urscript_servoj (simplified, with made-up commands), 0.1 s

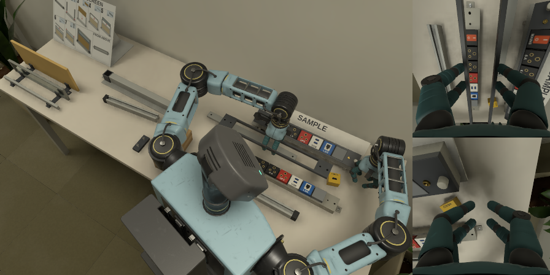R joints 85 27 -89 59 -93 86 -66, 599 -199 810, -1 0 -100, 14 -99 0, 20, tips 19 -18 131, 19 18 131, -19 18 131, -19 -18 131. L joints 97 37 -92 107 -85 91 87, 436 103 888, 0 1 -100, 96 28 0, 51, tips 19 33 130, 19 -34 131, -19 -34 131, -19 33 131. Torso joints 590. Base. Camera -145 -217 1902, 34 42 -84, 74 -67 -3
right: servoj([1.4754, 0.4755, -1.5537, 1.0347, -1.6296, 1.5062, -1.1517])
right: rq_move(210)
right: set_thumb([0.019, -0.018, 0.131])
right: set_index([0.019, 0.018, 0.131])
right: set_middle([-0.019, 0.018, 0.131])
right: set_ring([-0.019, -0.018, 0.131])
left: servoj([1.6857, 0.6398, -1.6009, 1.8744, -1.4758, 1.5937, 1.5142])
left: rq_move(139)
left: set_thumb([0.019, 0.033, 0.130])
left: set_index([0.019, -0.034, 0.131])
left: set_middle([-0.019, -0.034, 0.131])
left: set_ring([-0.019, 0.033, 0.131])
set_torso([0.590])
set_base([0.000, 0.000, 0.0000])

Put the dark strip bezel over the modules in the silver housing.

right: servoj([1.4751, 0.4759, -1.5536, 1.0361, -1.6297, 1.5056, -1.1507])
right: rq_move(209)
left: servoj([1.6813, 0.4148, -1.6116, 1.7728, -1.4703, 1.5577, 1.6345])
left: rq_move(173)
left: set_thumb([0.019, 0.003, 0.121])
left: set_index([0.019, 0.011, 0.112])
left: set_middle([-0.019, 0.011, 0.112])
left: set_ring([-0.019, -0.011, 0.112])
